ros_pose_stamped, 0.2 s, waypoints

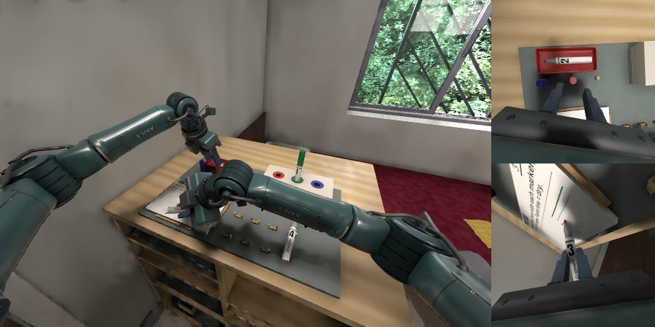R 402 247 65, 13 71 -69, -71 -41 -56, 14. L 605 241 93, 33 -17 -93, -46 -89 0, 38. Base. Camera 116 20 426, 81 18 -55, 22 -98 0
right_pose: {position: {x: 0.4023, y: 0.2471, z: 0.0653}, orientation: {x: -0.835, y: 0.384, z: 0.095, w: 0.381}}
right_gripper: {position: 0.0144}
left_pose: {position: {x: 0.6054, y: 0.2410, z: 0.0927}, orientation: {x: 0.954, y: -0.232, z: 0.183, w: 0.044}}
left_gripper: {position: 0.0384}
base: {forward: 0.0000, left: 0.0000, turn_left: 0.000}

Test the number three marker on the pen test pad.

right_pose: {position: {x: 0.4014, y: 0.2376, z: 0.0604}, orientation: {x: -0.836, y: 0.391, z: 0.098, w: 0.373}}
right_gripper: {position: 0.0004}
left_pose: {position: {x: 0.6055, y: 0.2408, z: 0.0919}, orientation: {x: 0.954, y: -0.233, z: 0.182, w: 0.044}}
base: {forward: -0.0001, left: -0.0001, turn_left: 0.000}
